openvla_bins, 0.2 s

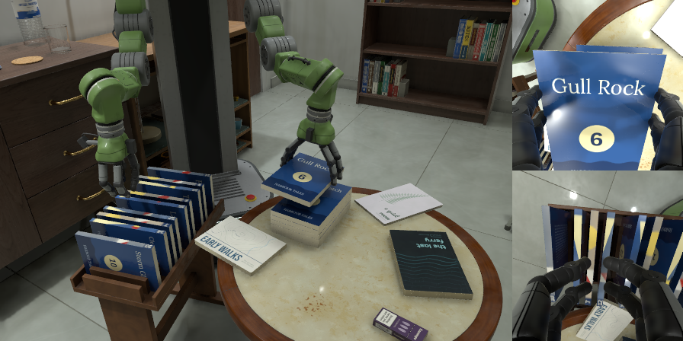R -329 46 1037, 3 88 47, 19 -47 86, 14, tips 18 -15 146, 18 15 146, -18 15 146, -18 -15 147. L 147 -3 1128, -6 86 51, 84 31 -43, 126, tips 19 75 145, 18 -74 146, -18 -74 146, -18 75 146. Base. Camera 1150, -4 -87 -49

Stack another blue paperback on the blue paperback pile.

121 150 134 133 145 135 29 128 128 128 128 128 128 128 128 128 128 128 128 143 141 131 125 135 118 239 128 128 128 128 128 128 128 128 128 128 128 128 128 128 128
